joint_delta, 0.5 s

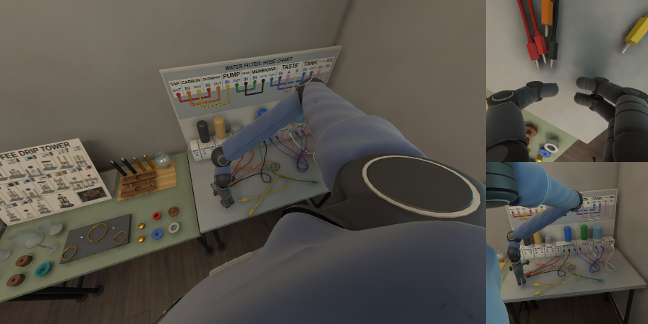R joints 72 45 -114 121 -57 -38 -30, 542 -189 30, 18 5 -98, -97 -14 -19, 26, tips 0 -25 158, 15 24 160, -15 24 160. Torso joints 874. Base. Head -34 52. Camera 119 -50 902, 51 -35 -79, -57 -82 0

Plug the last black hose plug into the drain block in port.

R504530507495509508494499t500500500i500500500m500500500
